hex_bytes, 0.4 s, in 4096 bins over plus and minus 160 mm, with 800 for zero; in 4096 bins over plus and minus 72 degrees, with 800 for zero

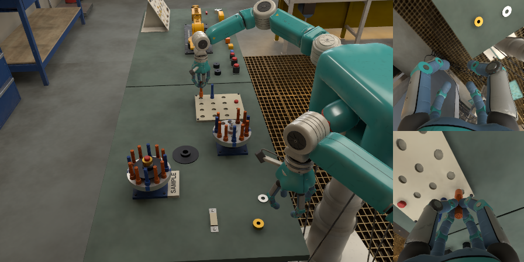R 5 798 1359, 0 100 0, -32 0 95, 7, tips 0 -10 123, 10 0 123, 0 10 124, -10 0 124. L 207 632 519, -1 100 0, -19 0 98, 45, tips 0 29 123, 29 0 123, 0 -29 123, -29 0 123. Base. Camera 890, -1 62 78, 100 2 0

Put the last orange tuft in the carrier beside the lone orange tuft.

8253986A07FD802842FFF80083B7E37B38007C88007A97BE8588007BE800800800800800800A4A800800800800800800800800800800800800800800800
